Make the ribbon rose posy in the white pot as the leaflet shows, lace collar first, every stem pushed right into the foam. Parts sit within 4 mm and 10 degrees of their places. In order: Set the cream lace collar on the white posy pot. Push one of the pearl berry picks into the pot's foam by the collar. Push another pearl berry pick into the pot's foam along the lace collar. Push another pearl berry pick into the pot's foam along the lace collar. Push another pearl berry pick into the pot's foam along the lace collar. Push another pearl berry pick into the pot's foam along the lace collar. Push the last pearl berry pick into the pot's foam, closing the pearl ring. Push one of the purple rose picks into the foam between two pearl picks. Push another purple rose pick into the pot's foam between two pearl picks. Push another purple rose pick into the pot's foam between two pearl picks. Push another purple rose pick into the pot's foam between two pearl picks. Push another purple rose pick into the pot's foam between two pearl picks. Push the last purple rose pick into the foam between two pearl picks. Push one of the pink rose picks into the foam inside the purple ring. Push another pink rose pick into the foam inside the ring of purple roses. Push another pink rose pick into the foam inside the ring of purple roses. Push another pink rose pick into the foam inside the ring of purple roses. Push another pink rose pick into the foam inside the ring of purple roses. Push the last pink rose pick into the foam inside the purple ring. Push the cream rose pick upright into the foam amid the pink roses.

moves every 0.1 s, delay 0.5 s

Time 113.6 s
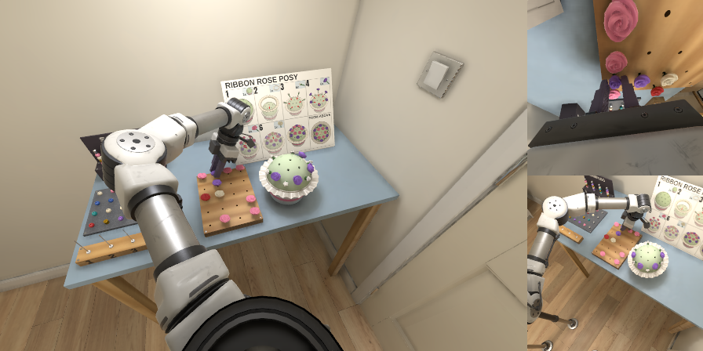C546 R457639385461589475553500415022e446564320

R523480496500507483500
R525481496499507482497
R526481496499508482500
R527482495499508483500
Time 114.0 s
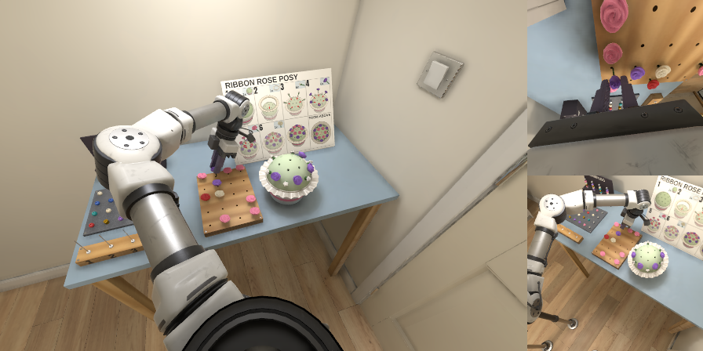C546 R458634385463590476552498415020e445561318

R527482495500508483500
R528483495500508482497
R528484495500507482500
R529485494499507482500
